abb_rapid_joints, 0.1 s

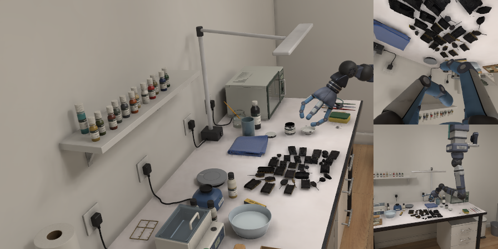R joints -123 -19 129 -2 -68 -55, -198 288 968, -38 55 -74, -92 -14 37, 70, tips 0 28 101, 26 0 147, 0 114 129, -26 0 146. Torso joints 582. Base. Camera -1881 -105 1731, 80 46 -40, 45 -89 -13
MoveAbsJ [-123.3,-19.5,129.1,-2.4,-67.6,-55.4], vmax, fine, tool0;
g_MoveTo 70.0;
Set_thumb [0.0,28.2,101.3];
Set_index [25.8,0.2,147.2];
Set_middle [0.3,114.2,128.6];
Set_ring [-25.6,0.3,146.3];
Set_torso [581.8];
Set_base [0.0,0.0,0.0];

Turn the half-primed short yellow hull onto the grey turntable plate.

MoveAbsJ [-123.2,-19.5,129.1,-2.7,-67.6,-55.3], vmax, fine, tool0;
g_MoveTo 69.5;
Set_thumb [0.0,28.3,101.2];
Set_index [26.3,0.2,147.2];
Set_middle [0.3,115.1,127.8];
Set_ring [-25.7,0.3,146.2];
